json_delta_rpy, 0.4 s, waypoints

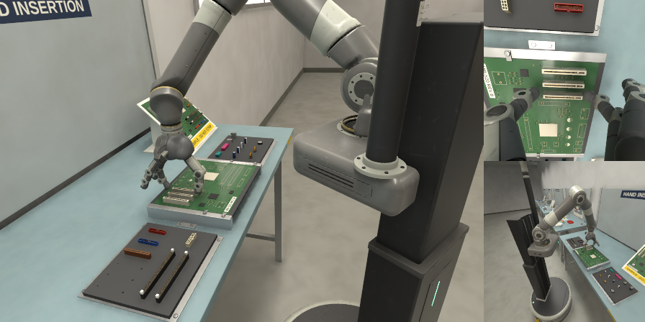R 477 314 80, 2 1 -100, 83 56 2, 83, tips 0 -59 176, 30 109 169, 0 47 178, -30 109 169. Base. Camera -322 658 575, 72 -53 -45, -61 -79 -6

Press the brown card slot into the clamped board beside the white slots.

{"arm": {"position": {"x": -82.1, "y": 125.5, "z": 4.4}, "rotation": {"roll": -0.2, "pitch": 0.7, "yaw": 0.0}, "grip": 0.61, "thumb": {"thumb_x": 0.0, "thumb_y": 0.3, "thumb_z": 0.1}, "index": {"index_x": 0.0, "index_y": 15.9, "index_z": -11.9}, "middle": {"middle_x": 0.0, "middle_y": 9.3, "middle_z": 0.0}, "ring": {"ring_x": 0.0, "ring_y": 15.9, "ring_z": -11.9}}, "base": {"forward": -0.3, "left": 0.0, "turn_left": 0.0}}
